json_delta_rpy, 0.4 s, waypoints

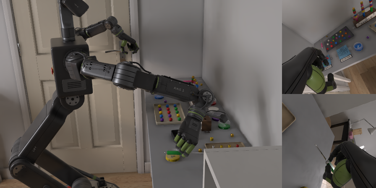R 337 -634 71, -46 19 -87, -38 -93 -1, 3, tips 18 34 106, 18 58 108, 7 44 66, -10 42 58, -22 41 53. L 391 290 246, 0 -1 -100, -99 15 0, 13, tips 18 -27 106, 17 -67 108, 6 -43 74, -10 -41 66, -21 -39 60. Base. Camera -50 -1553 660, 25 91 -34, 96 -27 -4

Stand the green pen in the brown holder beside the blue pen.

{"right": {"position": {"x": 43.8, "y": 47.1, "z": 18.6}, "rotation": {"roll": -5.2, "pitch": -15.9, "yaw": 19.3}, "grip": 0.00, "thumb": {"thumb_x": 0.0, "thumb_y": 2.5, "thumb_z": -1.0}, "index": {"index_x": 0.1, "index_y": -2.0, "index_z": -1.0}, "middle": {"middle_x": 0.0, "middle_y": 0.1, "middle_z": 0.1}, "ring": {"ring_x": 0.2, "ring_y": 0.0, "ring_z": -0.3}, "little": {"little_x": 0.2, "little_y": 0.0, "little_z": 0.1}}, "left": {"position": {"x": 0.1, "y": 0.1, "z": -0.2}, "thumb": {"thumb_x": -0.1, "thumb_y": 0.1, "thumb_z": 0.0}, "index": {"index_x": -0.1, "index_y": 0.3, "index_z": 0.1}, "middle": {"middle_x": 0.0, "middle_y": -0.1, "middle_z": 0.2}, "ring": {"ring_x": 0.0, "ring_y": 0.0, "ring_z": 0.1}, "little": {"little_x": 0.2, "little_y": 0.4, "little_z": -0.3}}, "base": {"forward": -0.2, "left": -0.1, "turn_left": 0.0}}
